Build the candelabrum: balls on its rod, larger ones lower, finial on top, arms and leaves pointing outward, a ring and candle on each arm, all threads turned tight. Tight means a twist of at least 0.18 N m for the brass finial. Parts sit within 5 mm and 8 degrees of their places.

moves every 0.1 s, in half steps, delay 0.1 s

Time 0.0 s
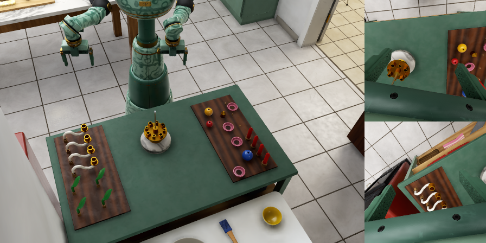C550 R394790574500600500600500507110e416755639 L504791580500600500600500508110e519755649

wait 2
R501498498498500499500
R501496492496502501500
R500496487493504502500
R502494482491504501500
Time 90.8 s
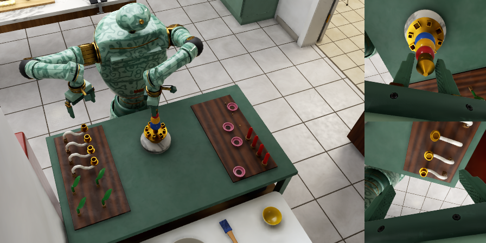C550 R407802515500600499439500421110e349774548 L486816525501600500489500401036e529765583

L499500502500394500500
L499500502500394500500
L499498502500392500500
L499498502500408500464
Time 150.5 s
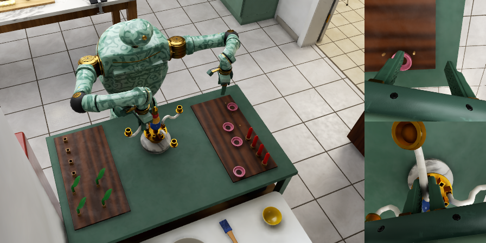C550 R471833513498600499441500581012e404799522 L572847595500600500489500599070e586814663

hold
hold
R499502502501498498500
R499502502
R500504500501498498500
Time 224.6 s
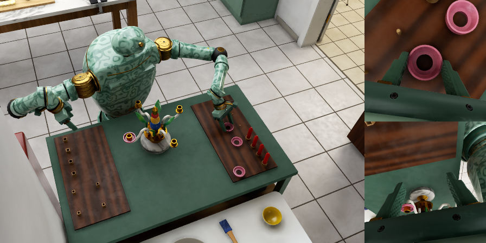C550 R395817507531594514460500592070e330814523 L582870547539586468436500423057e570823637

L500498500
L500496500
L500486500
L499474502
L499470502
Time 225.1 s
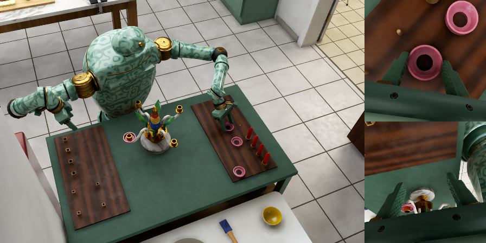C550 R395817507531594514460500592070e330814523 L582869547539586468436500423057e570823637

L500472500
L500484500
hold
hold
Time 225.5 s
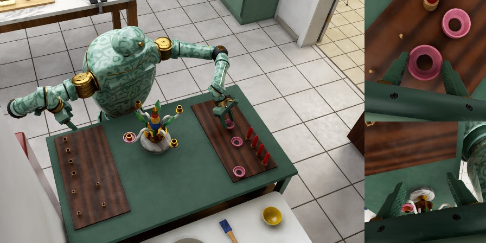C550 R395817507531594514460500592070e330814523 L582864547539587468436500423057e570821637

L496472499500502500500
L490446493500506500500
L471430478500514500500
L451426463500524500500
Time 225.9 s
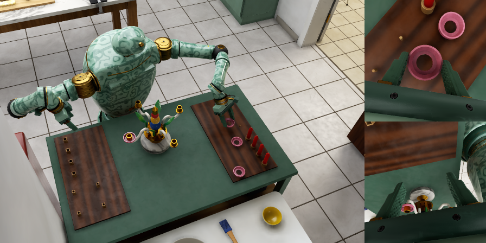C550 R395817507531594514460500592070e330814523 L581859546538586467434500425057e570818637

L432432451500532500500
L420446443499534502500
L415454437499536502500
L417458438499536502500
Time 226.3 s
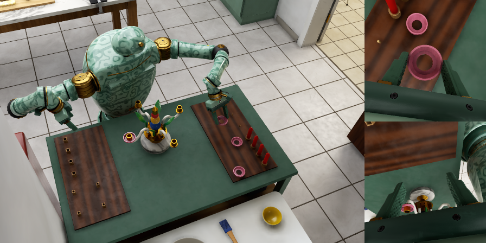C550 R395817507531594514460500592070e330814523 L567845536530587460420500441057e569812627

L416456440499534502500
L414456441498534499500
L414456441498536499500
L416456440499536502500
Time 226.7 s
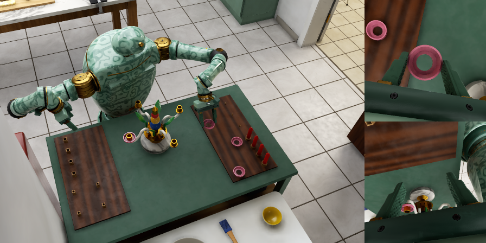C550 R395817507531594514460500592070e330814523 L548835523518587454407500464057e565807613

L416456440499534502500
L414456439497534501500
L414456441498536499500
L416460442500534500500
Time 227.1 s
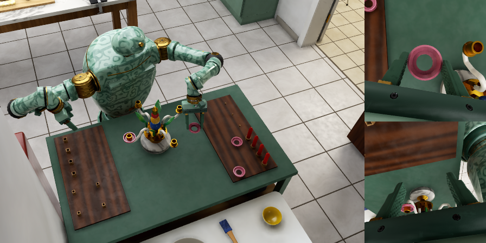C550 R395817507531594514460500592070e330814523 L530826509504587451401499490057e557802599

L416478442499532502500
L423500446497528501500
L448524465497518501500
L477538486
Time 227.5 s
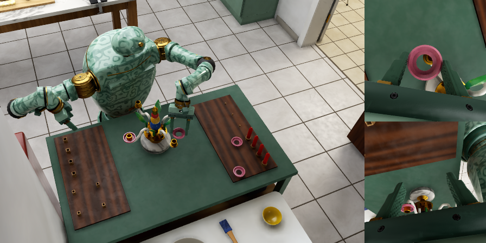C550 R395817507531594514460500592070e330814523 L512822497492587452401499514057e546798585

L496528499
hold
hold
hold
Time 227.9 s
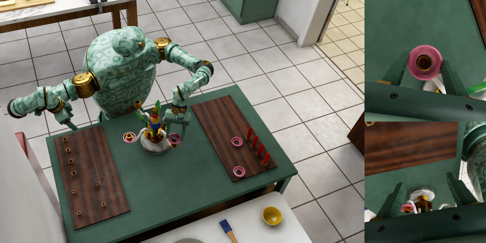C550 R395817507531594514460500592070e330814523 L509827495490587451402498517057e545802583

L499500502
L499504502
L497508501502500501500
L497508501
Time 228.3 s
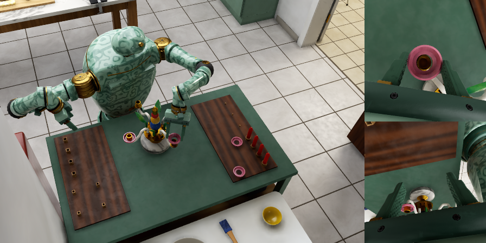C550 R395817507531594514460500592070e330814523 L509827495490587451401498517057e545802583

L500508500
L500508500
L499510502
L499510502
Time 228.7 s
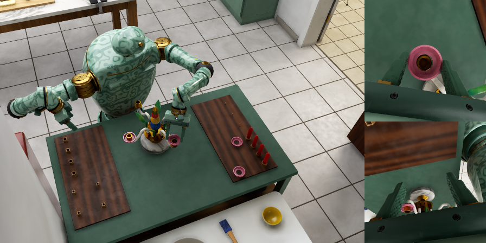C550 R395817507531594514460500592070e330814523 L509830495490587452401498517057e545803583

L499508502
L499508502
L499508502
L500508500
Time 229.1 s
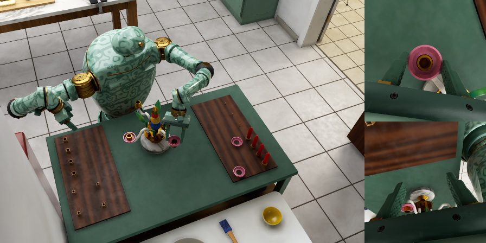C550 R395817507531594514460500592070e330814523 L508832495490587452401498517057e546805583

L500510500
L499510502
L499508502
L499508502
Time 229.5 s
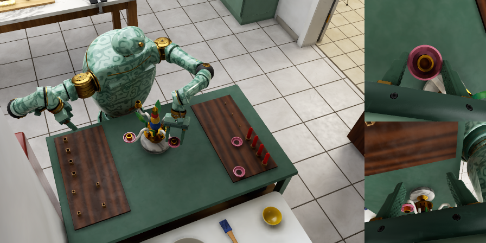C550 R395817507531594514460500592070e330814523 L508834495490587452401498517057e546806583

L499508502
hold
hold
hold
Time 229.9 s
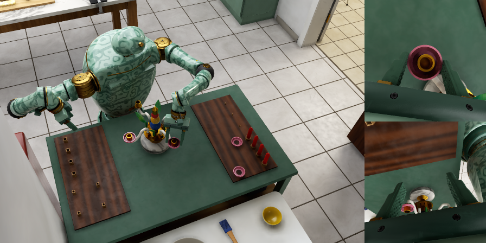C550 R395817507531594514460500592070e330814523 L508836495490587452401498517057e546807584

L500498500500500500516
hold
hold
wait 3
L501488504
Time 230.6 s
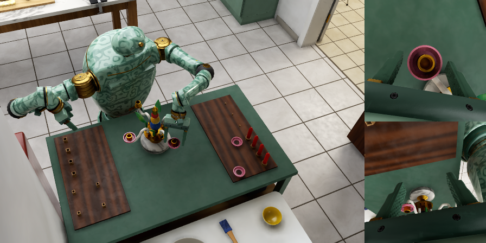C550 R395817507531594514460500592070e330814523 L509836495490587452401498517073e546807583

L501468511
L506444521502496501500
L515424532503490499500
L532434546506476500500
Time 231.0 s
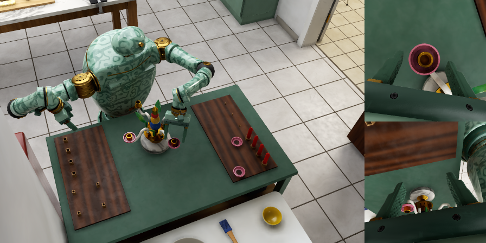C550 R395817507531594514460500592070e330814523 L509829497490587453401498516073e547803585

L554468561511458499500
L570498569515446500500
L577516573516440501500
L577526573516438503500
